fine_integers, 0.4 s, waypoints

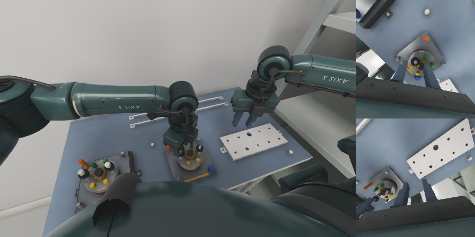R 326 -325 170, 0 0 -100, -36 -93 0, 35. L 329 -109 122, 0 0 -100, 63 -77 0, 41. Base. Camera 104 -25 530, 64 -21 -74, -32 -95 0
32648,-32515,16976,-30859,5665,49,3450,32892,-10938,12162,29581,10562,-3,4116,0,0,0

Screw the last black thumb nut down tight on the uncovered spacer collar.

32644,-32492,16986,-30858,5664,49,3450,32870,-10759,9124,29002,12010,29,4116,-6,-8,0
